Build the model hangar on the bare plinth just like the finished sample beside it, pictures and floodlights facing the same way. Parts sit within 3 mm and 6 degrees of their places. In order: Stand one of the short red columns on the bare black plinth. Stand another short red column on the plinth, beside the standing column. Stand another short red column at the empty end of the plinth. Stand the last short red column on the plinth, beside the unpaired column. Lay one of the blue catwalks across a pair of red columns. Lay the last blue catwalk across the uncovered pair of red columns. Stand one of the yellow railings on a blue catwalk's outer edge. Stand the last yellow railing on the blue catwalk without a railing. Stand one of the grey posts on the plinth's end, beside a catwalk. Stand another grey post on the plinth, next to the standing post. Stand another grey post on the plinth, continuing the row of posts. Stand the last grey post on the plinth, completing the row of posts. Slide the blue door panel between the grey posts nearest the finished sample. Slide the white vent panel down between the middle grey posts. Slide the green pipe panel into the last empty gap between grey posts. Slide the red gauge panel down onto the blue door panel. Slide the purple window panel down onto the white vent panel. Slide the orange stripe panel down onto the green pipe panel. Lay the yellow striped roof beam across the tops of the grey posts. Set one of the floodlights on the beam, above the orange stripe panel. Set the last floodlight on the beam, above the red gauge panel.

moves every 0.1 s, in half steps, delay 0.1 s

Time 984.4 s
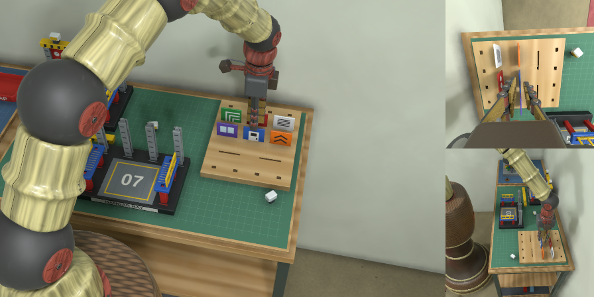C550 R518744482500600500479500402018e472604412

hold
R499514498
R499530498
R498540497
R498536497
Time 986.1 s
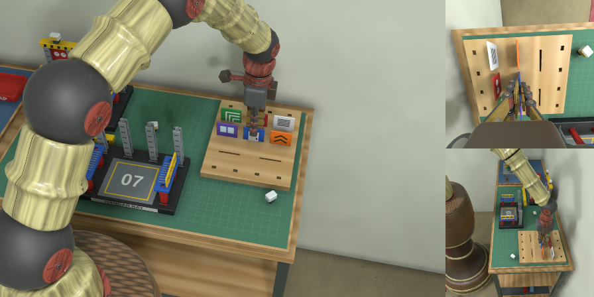C550 R518752482500600500478500402003e473609415

hold
hold
hold
R499480498
R496458498
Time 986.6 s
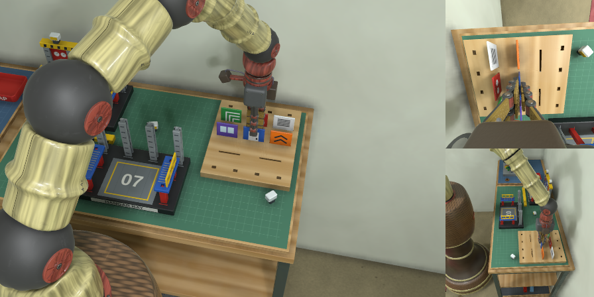C550 R518752482500600500478500402003e473609415

R491428497
R477412494
R455406494
R430414491
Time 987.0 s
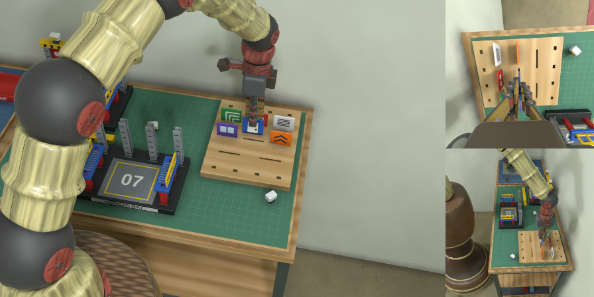C550 R516740482501600501478501402003e470601410

R407432490
R393450487
R385464485498498501500
R382468485
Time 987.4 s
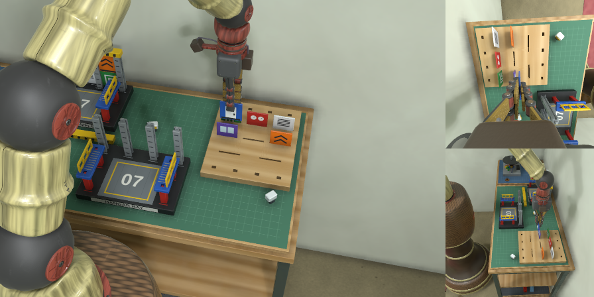C550 R499726480501600501478501402003e458589404

R382470485
R383468486
R385470485
R385470485
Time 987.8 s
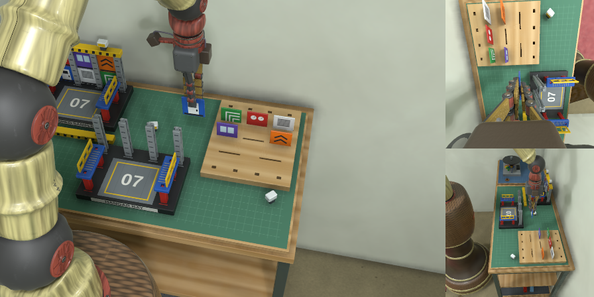C550 R476719477501600500479500402003e445581398

R384470484
R383468486
R385470485
R387472486
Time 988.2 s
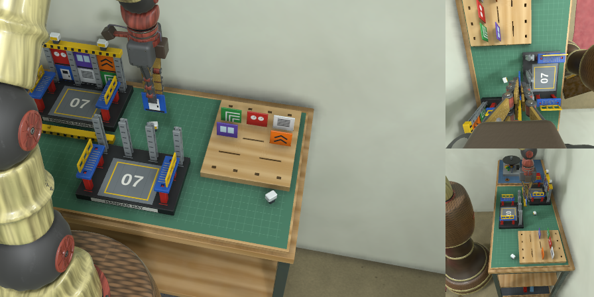C550 R453713475502600500479501402003e434575392

R394480484
R407490487
R438508490
R471520495
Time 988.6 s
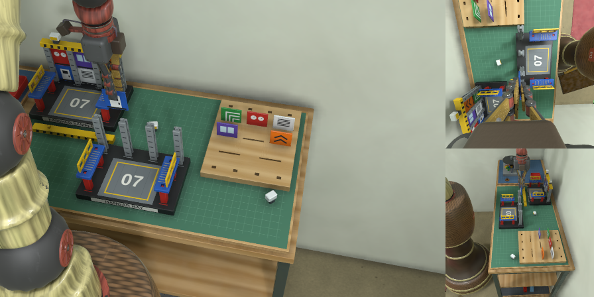C550 R431709473502600500479501402003e426572387

R493522497
R499514498
hold
R499500496
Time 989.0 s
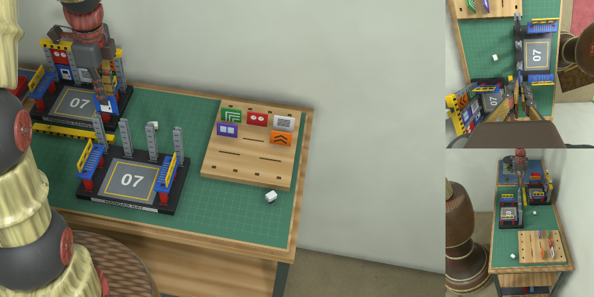C550 R428713472501600500479500402003e424573389

hold
hold
hold
hold
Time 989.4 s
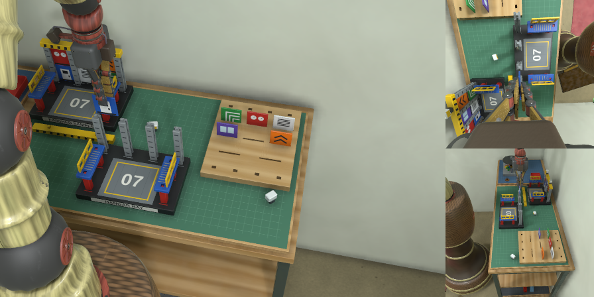C550 R427713472501600500479500402003e424573389

hold
R505498497
hold
R505500497
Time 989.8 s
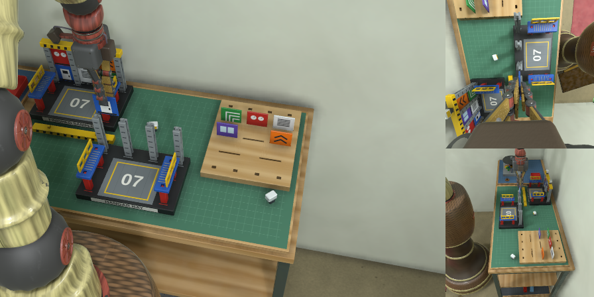C550 R428713472501600500479500402003e424573389

hold
Re503510544
hold
R501502497
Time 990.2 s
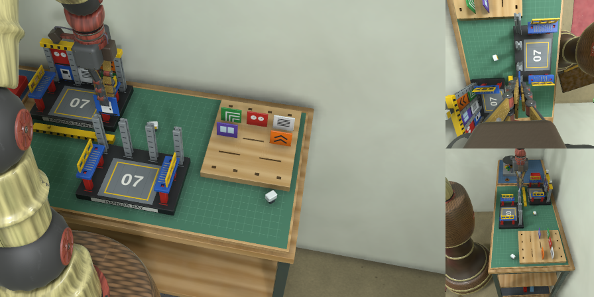C550 R428713472501600500479500402003e425573389

R499510496
R499516496500502500500
R501520494
R502524496
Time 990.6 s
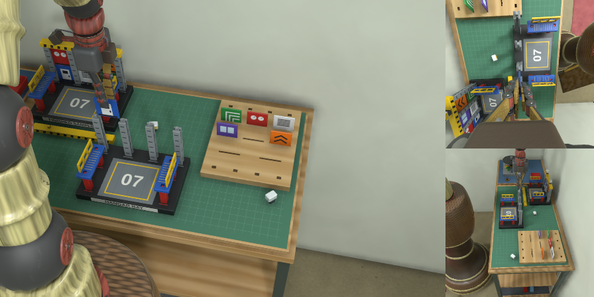C550 R428716472501600500478500402003e424573391

R502536496
R502548496
R502558496
R501562497
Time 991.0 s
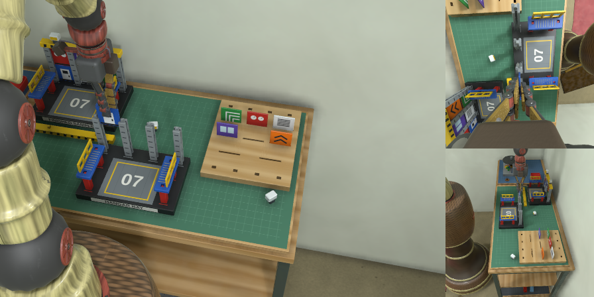C550 R428724472501600499478500402003e425577395

R502564496
R502564496
R502562496
R502560496
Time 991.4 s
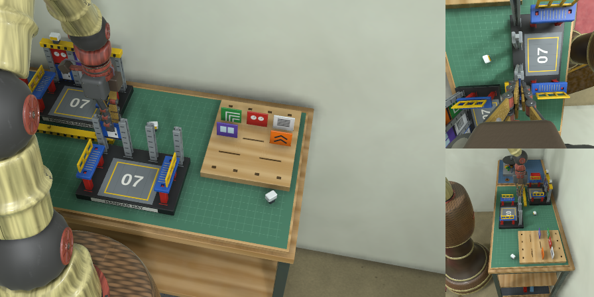C550 R428737472501600499478500402003e425583403

R502550496
R501538497
R501526497
R501516497
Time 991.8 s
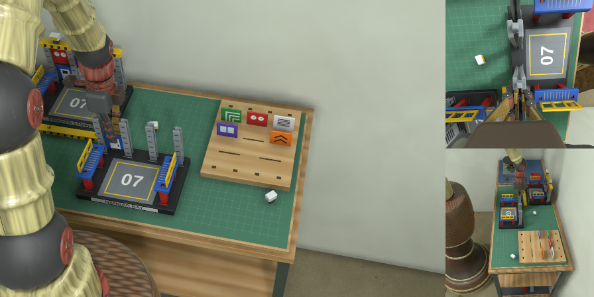C550 R428747472501600500478500402003e425589409

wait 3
R502500496500500500510
R502500496500500500509
hold
hold
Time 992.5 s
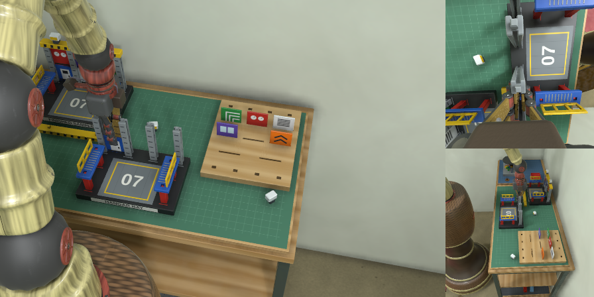C550 R428748472500600500479500402003e425590410

hold
hold
hold
hold
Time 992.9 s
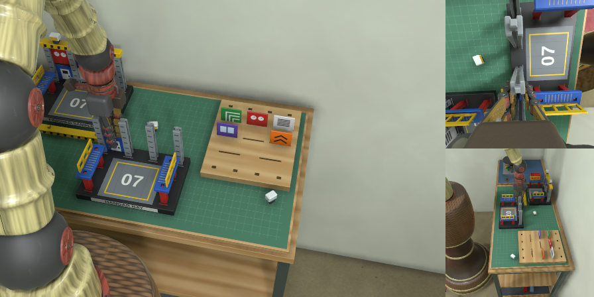C550 R428749472501600500478500402015e425590410

R502478499
R502458499
R502444499
R499442496
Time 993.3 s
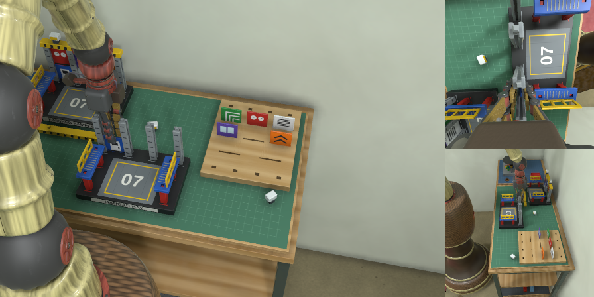C550 R428744472501600500478500402015e425588408

R501440497
R499440498
R502442499
R502440499
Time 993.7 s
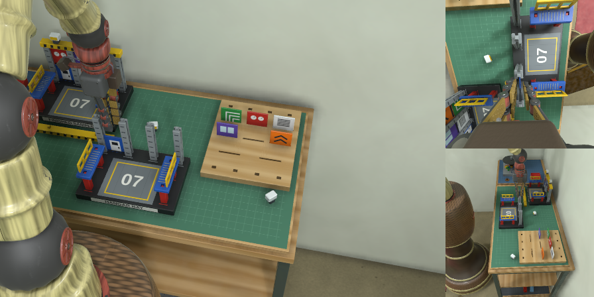C550 R428732472501600500478500402015e425581401

R506434498
R517428501
R552444506
R588470514500500500503
